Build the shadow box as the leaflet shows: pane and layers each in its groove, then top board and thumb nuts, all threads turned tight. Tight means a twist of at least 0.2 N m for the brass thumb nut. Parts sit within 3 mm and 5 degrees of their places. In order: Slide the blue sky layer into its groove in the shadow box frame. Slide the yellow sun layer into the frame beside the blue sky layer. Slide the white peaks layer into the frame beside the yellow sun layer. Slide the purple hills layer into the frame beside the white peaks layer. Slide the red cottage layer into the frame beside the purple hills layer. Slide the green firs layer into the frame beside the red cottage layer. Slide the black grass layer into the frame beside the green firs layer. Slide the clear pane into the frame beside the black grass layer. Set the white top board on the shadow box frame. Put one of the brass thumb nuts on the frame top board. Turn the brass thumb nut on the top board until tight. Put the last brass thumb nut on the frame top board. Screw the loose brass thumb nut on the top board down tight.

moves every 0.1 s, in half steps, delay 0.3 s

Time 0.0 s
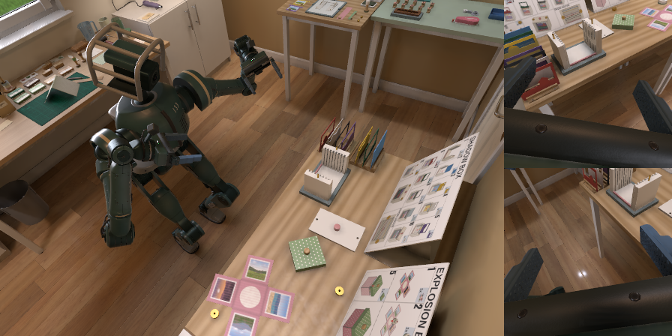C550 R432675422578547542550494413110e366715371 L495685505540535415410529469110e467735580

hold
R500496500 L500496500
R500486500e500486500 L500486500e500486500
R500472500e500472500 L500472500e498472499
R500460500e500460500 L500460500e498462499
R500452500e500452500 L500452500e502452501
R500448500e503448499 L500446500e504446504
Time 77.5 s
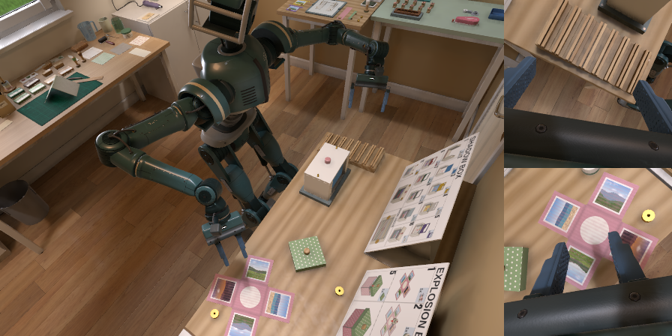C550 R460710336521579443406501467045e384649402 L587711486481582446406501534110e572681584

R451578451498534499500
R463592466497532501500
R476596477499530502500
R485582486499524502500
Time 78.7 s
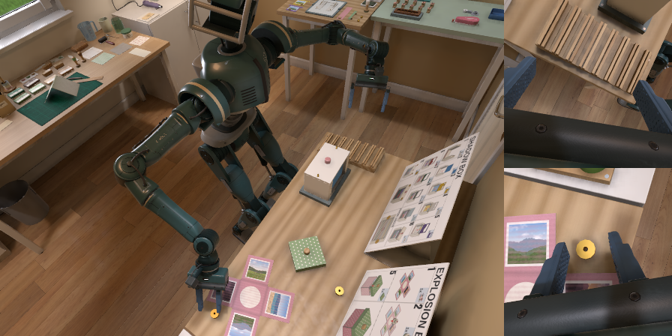C550 R440741316492578438401500513045e393663392 L587711486481582446406501534110e572681584

R508532493
R504528496
R503524499
R500522500
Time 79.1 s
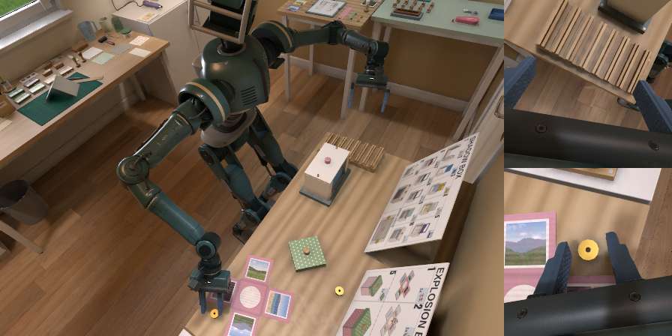C550 R441745315492578438401500513040e395667391 L587711485481582446406501534110e572681584

hold
R500504500
hold
R500500500500500500460
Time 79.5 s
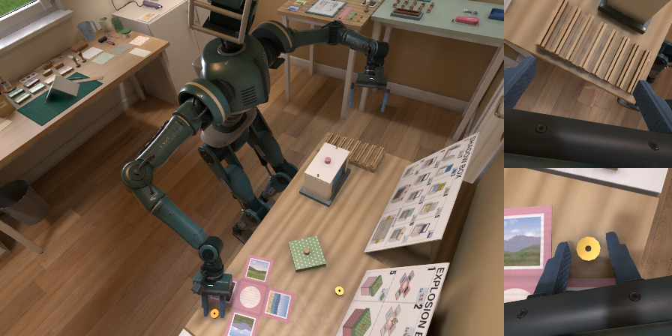C550 R441750314492578438401500513040e396669390 L587711485481582446406501534110e572681584

hold
hold
hold
hold
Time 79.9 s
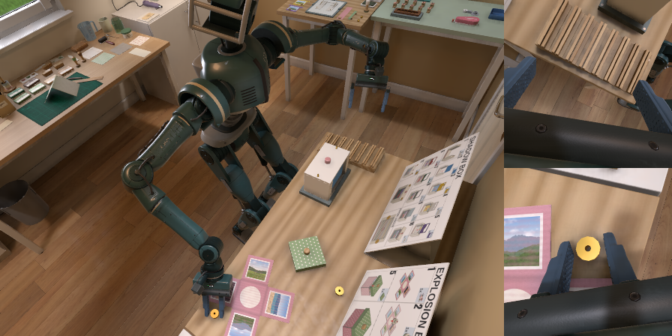C550 R441750314492578438401500513026e396669390 L587711486481582446406501534110e572681584

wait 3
R500476500
R502450501
R508432511
R521426524
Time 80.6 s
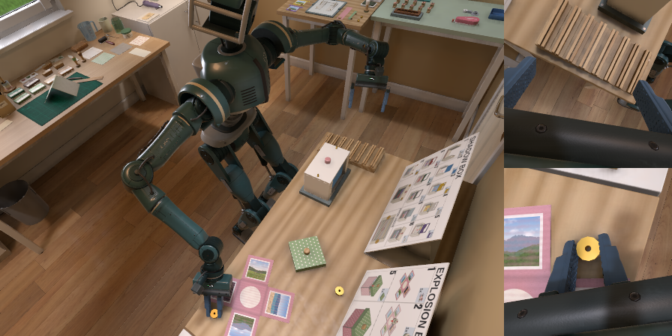C550 R441749314492578438401500513025e396668391 L587711485481582446406501534110e572681584

R534424539
R545424554
R550424561
R552426562
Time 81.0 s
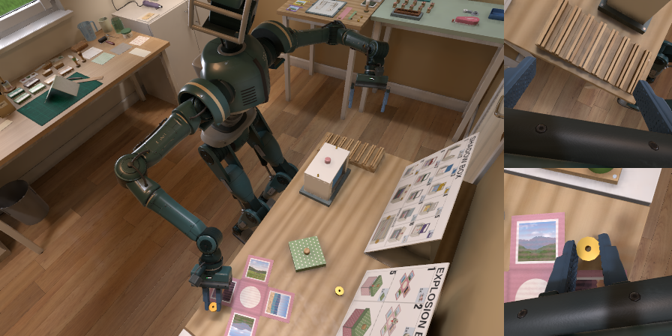C550 R444734318492578438401500513025e392662393 L587711486481582446406501534110e572681584

R554434565500496500500
R559444570500492500500
R564460577502486501500
R570478583502478501500
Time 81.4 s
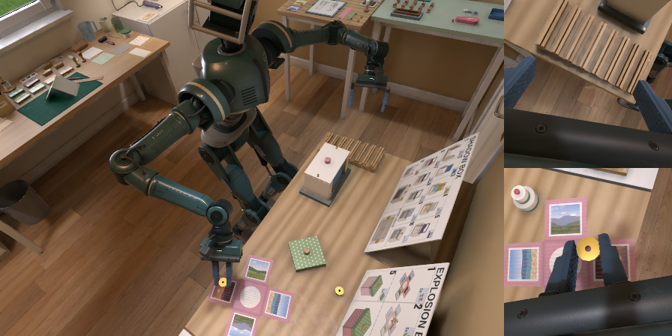C550 R455718332493578437401501512025e391660394 L587711486481582446406501534110e572681584

R574492584500472500500
R576498585501470498500
R575502587501470498500
R575502587500470500500
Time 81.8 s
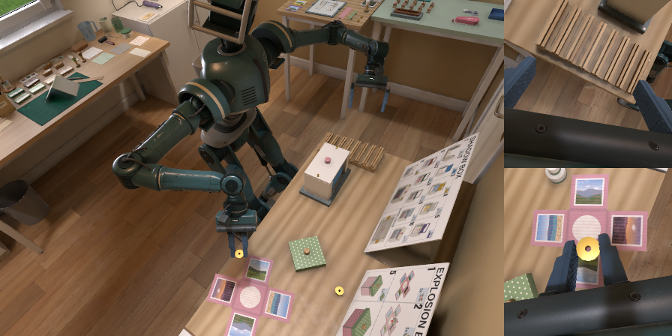C550 R470710349500578437400500499025e396665390 L587711486481582447406501534110e572681584

R573502586500470500500e563546478
R573502586502470501500
R574502589502468501500
R572502588500468500500
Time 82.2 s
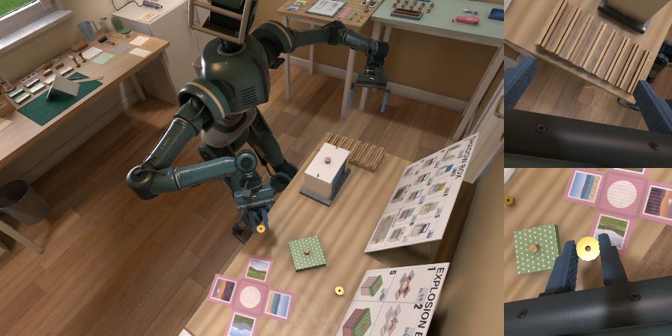C550 R486710368515578439403500476025e407676385 L587711486481582447406501534110e572681584

R572502588501470498500
R572500588501470498500e593536498
R571500590500470500500e598512498
R571502590500470500500e598488498
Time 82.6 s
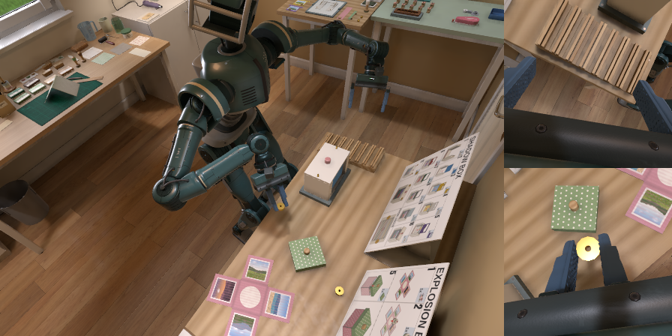C550 R502711387528578444411500454025e425687383 L587711485481582447406501534110e572681584

R571502590502470501500e592470495
R567502585502470501500e587464501
R554500570500476500500e573480510
R541500552501482498500e552496513
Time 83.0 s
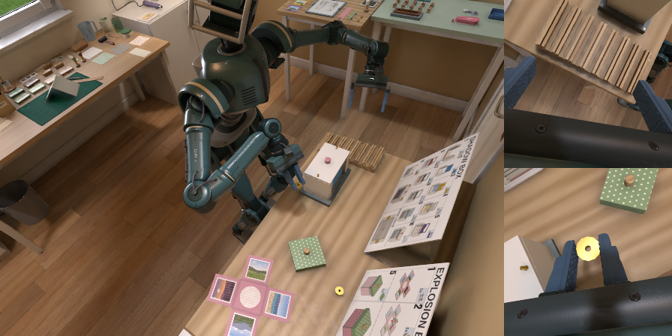C550 R519711406540578452424500435025e447685382 L587711486481582447406501534110e572681584

R522500527503490499500
hold
R500500500
hold
